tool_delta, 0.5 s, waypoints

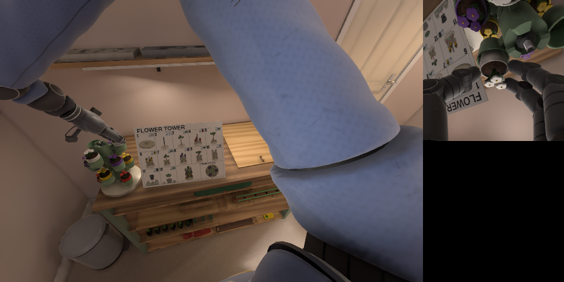R -407 385 492, 13 88 46, -88 -11 47, 36, tips 0 -31 176, 15 31 178, -15 26 178. Base. Head -25 39. Camera 647, 0 63 77, 100 0 0

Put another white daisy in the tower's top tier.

R503499506500500500504t500498500i500502500m500503500 B500500500 E501500
